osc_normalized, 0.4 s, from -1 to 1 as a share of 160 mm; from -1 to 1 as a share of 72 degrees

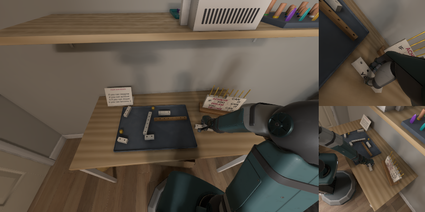R 491 87 781, 5 -13 -99, 93 36 0, 20, tips 15 29 124, 23 64 126, 6 63 126. Base. Head 26 49. Camera 11 207 1437, 60 28 -75, 43 -90 0

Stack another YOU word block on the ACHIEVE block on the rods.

[0.054, -0.004, 0.211, -0.011, -0.005, 0.011, 0.91, 0.000, 0.000, 0.000, 0.000, 0.000, 0.000, 0.000, 0.000, 0.000, 0.000, 0.000, 0.000, 0.000, 0.000]
